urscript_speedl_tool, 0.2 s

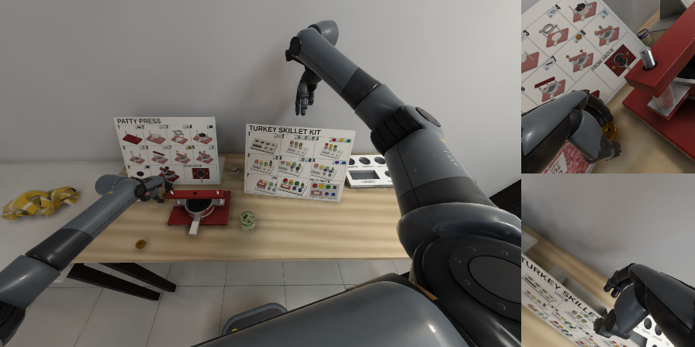R 154 327 610, -3 88 -48, 6 48 87, 51, tips 17 13 124, 27 80 125, 6 80 124, -13 41 66. L -416 625 437, 1 100 2, -25 2 -97, 37, tips 17 -19 123, 26 -73 125, 6 -73 125, -13 -40 66. Base. Camera 644, 0 74 67, 100 0 0

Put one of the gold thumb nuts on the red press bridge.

speedl(in_tool([0.000, 0.000, 0.000, 0.00, 0.00, 0.00]), a=5) # right
rq_move(121) # right
set_thumb([0.000, 0.000, 0.000]) # right
set_index([0.000, 0.000, 0.000]) # right
set_middle([0.000, 0.000, 0.000]) # right
set_ring([0.000, 0.000, 0.000]) # right
speedl(in_tool([0.000, 0.000, 0.000, 0.00, 0.00, 0.00]), a=5) # left
rq_move(176) # left
set_thumb([0.000, -0.008, 0.000]) # left
set_index([-0.001, 0.016, 0.000]) # left
set_middle([0.000, 0.016, 0.000]) # left
set_ring([0.000, 0.000, 0.000]) # left
set_base([0.000, 0.000, 0.00])
